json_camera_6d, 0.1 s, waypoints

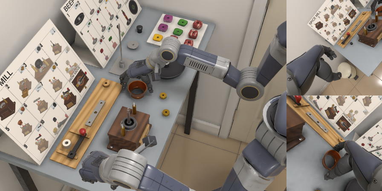R -22 -29 1440, 1 64 77, -98 -15 14, 90, tips 15 -6 125, 24 100 126, 6 99 126, -10 40 66, -21 39 59. L -104 219 1005, 1 64 77, 74 51 -43, 52, tips 15 -13 124, 23 -80 126, 6 -80 125, -10 -40 66, -22 -39 60. Base. Camera 1127, -1 -64 -77
{"right": {"position": [-0.022, -0.029, 1.440], "rotation": [-0.204, 0.752, -0.627, -0.979, -0.149, 0.140], "gripper": 0.090, "thumb": [0.015, -0.006, 0.125], "index": [0.024, 0.100, 0.126], "middle": [0.006, 0.099, 0.126], "ring": [-0.010, 0.040, 0.066], "little": [-0.021, 0.039, 0.059]}, "left": {"position": [-0.104, 0.219, 1.005], "rotation": [0.672, -0.575, 0.467, 0.741, 0.514, -0.432], "gripper": 0.052, "thumb": [0.015, -0.013, 0.124], "index": [0.023, -0.080, 0.126], "middle": [0.006, -0.080, 0.125], "ring": [-0.010, -0.040, 0.066], "little": [-0.022, -0.039, 0.060]}, "base": [0.000, 0.000, 0.000]}

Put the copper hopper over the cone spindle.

{"right": {"position": [-0.022, -0.029, 1.440], "rotation": [-0.195, 0.757, -0.624, -0.981, -0.149, 0.126], "gripper": 0.089, "thumb": [0.015, -0.005, 0.125], "index": [0.024, 0.100, 0.126], "middle": [0.006, 0.099, 0.126], "ring": [-0.010, 0.040, 0.066], "little": [-0.022, 0.039, 0.058]}, "left": {"position": [-0.104, 0.219, 1.005], "rotation": [0.670, -0.575, 0.470, 0.743, 0.512, -0.432], "gripper": 0.053, "thumb": [0.015, -0.013, 0.124], "index": [0.023, -0.080, 0.126], "middle": [0.006, -0.080, 0.125], "ring": [-0.010, -0.041, 0.065], "little": [-0.021, -0.039, 0.060]}, "base": [0.000, 0.000, 0.000]}
